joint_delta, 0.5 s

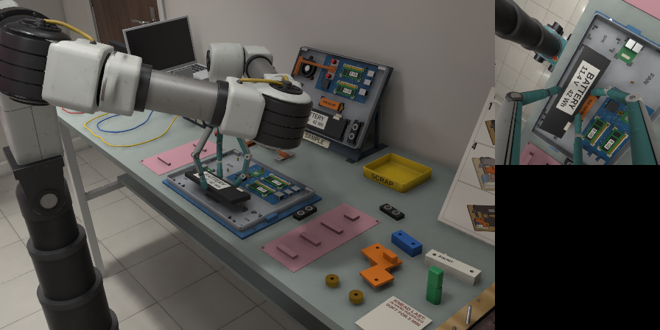R joints 69 29 -83 100 -101 95 -116, 395 -25 50, -16 -3 -99, 98 12 -17, 65, tips 0 -44 199, 31 19 199, -30 19 199. Torso joints 428. Base. Camera -90 -1066 680, 42 78 -46, 86 -51 -8

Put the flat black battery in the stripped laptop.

R491499496510500499518485t500519497i497486498m503486498 B500500500
